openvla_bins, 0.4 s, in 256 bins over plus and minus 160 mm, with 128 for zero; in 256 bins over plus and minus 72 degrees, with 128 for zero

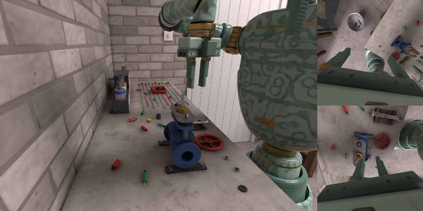R 108 -64 474, 0 94 35, 88 -17 45, 32. L 198 -82 156, 0 94 35, -48 -31 82, 110. Base. Camera 334, 0 -94 -35

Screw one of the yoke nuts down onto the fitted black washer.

181 173 119 128 89 114 75 128 128 128 128 128 128 255 128 128 128
